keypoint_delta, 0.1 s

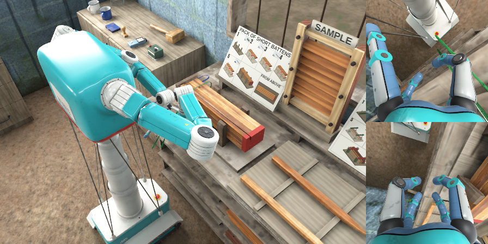R -46 1072 1001, 0 100 0, 99 0 14, 36, tips 0 -25 123, 25 0 123, 0 24 123, -24 0 123. L -189 1237 1151, -20 97 -16, -61 0 79, 30, tips 0 22 111, 95 0 110, 0 -21 111, -95 0 110. Base. Camera 2093, -4 71 70, 100 6 0

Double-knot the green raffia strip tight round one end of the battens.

R500500500496500500505500501t500500500i500500500m500500500r500500500 L501483503498500504504500497t500500500i501500499m500500500r498500498
